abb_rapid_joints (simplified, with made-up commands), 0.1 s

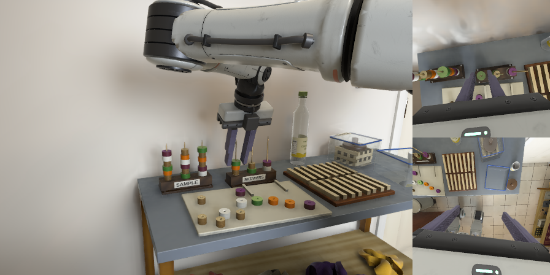R joints 125 31 -99 96 -59 97 -116, 422 -127 299, 0 0 -100, 0 -100 0, 128. L joints 95 48 -104 90 77 -68 56, 594 294 73, 33 6 -94, 18 -98 0, 36. Torso joints 285. Base. Camera -153 477 343, 96 -13 -26, -14 -99 -1
T_ROB_R: MoveAbsJ [125.2,31.4,-98.6,95.7,-59.3,97.2,-116.1], v10, fine, tool0;
T_ROB_R: g_MoveTo 128.0;
T_ROB_L: MoveAbsJ [95.3,47.7,-104.5,89.6,77.0,-67.8,56.3], v10, fine, tool0;
T_ROB_L: g_MoveTo 35.7;
Set_torso [285.5];
Set_base [0.0,0.0,0.0];

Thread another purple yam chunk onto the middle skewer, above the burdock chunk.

T_ROB_R: MoveAbsJ [125.2,31.4,-98.6,95.7,-59.3,97.2,-116.0], v10, fine, tool0;
T_ROB_L: MoveAbsJ [96.5,49.6,-105.5,94.7,76.0,-68.3,59.5], v300, fine, tool0;
